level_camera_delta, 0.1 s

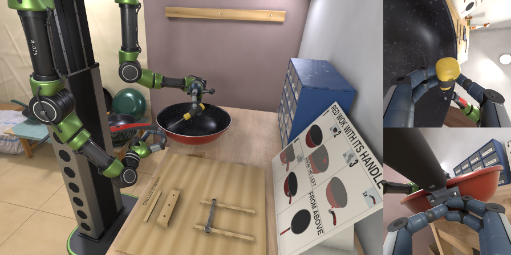R -106 509 854, 78 -35 51, 60 24 -76, 0, tips 0 -8 129, 12 8 130, -12 2 128. L 24 441 938, -4 40 -91, -16 -91 -39, 25, tips 0 21 144, 12 -21 145, -12 -21 146. Base. Camera 1439, 1 49 87, 100 -2 0

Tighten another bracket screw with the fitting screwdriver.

R501500500t500504498i500490493m500499499 L500500500501499501485t500473488i500523491m500523491 B500500500
